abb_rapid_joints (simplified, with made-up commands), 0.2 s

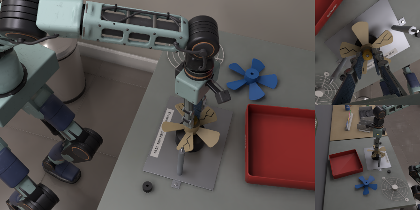R joints 15 42 47 72 -30 79 -145, 597 114 118, 1 0 -100, -10 -100 0, 24. Torso joints 256. Base. Camera 822 -453 1018, -29 50 -82, 86 51 0
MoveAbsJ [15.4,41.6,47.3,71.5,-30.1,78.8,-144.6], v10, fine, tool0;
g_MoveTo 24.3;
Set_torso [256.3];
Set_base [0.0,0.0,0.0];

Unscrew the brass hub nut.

MoveAbsJ [16.3,42.9,50.2,70.8,-32.4,80.4,-159.8], v60, fine, tool0;
g_MoveTo 35.5;
Set_base [0.2,0.0,0.0];
